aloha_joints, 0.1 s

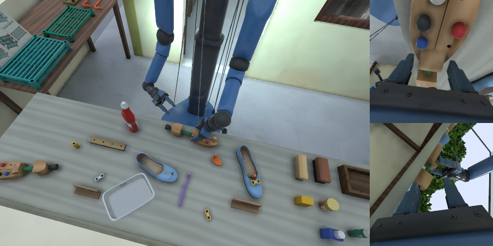R joints 22 -8 47 96 -85 -101, 338 -81 28, 50 87 0, -66 38 64, 50. L joints 0 2 85 27 -87 -90, 453 118 55, 2 -45 -89, 100 3 0, 70. Torso joints 842. Base. Camera 941 181 980, -49 -13 -86, -34 94 5
[0.009, 0.043, 1.491, 0.468, -1.522, -1.566, 0.74, 0.378, -0.136, 0.814, 1.681, -1.477, -1.769, 0.53, 0.842, 0.000, 0.000, 0.000]

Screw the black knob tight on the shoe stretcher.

[0.019, 0.035, 1.563, 0.467, -1.584, -1.547, 0.74, 0.379, -0.135, 0.811, 1.680, -1.478, -1.770, 0.53, 0.842, 0.000, 0.000, 0.000]
